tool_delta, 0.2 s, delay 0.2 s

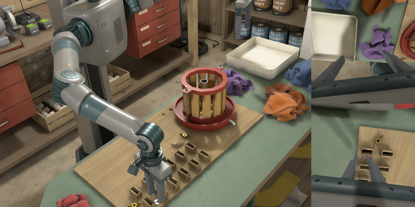R -76 915 750, 0 100 0, -68 0 73, 36. L 368 710 1562, 0 100 0, -51 0 -86, 128. Base. Camera 967, -5 58 81, 100 9 0

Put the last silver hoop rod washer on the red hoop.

R498501514 L500500500500500500500 B500500500
